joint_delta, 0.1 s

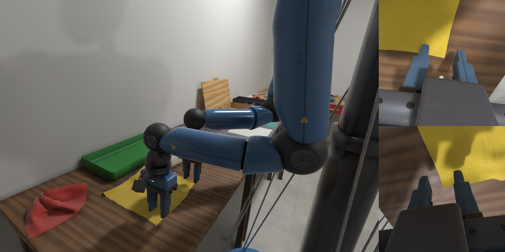R joints -50 4 89 0 -92 -41, 323 75 42, 0 0 -100, 100 2 0, 33. L joints 13 -18 110 -1 -92 -103, 312 271 40, -1 1 -100, -100 0 1, 36. Torso joints 765. Base. Camera -2 626 456, 50 -80 -32, -84 -54 4

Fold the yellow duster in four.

R502501484500516473500 L502499485503518498500 B500500500
